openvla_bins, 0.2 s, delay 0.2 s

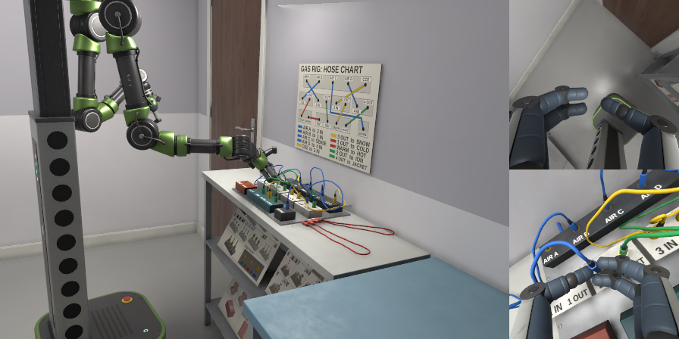R 91 39 1572, 63 68 37, 2 47 -88, 1, tips 0 -10 130, 12 12 132, -12 4 129. L -521 -223 1962, -13 83 55, 86 37 -35, 16, tips 0 17 130, 12 -16 131, -12 -16 130. Base. Camera 1334, 3 -97 -24

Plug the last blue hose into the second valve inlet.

128 130 129 128 128 128 0 128 128 128 128 128 128 128 128 128 128 128 128 128 128 128 33 128 128 128 128 128 128 128 128 128 128 128 128
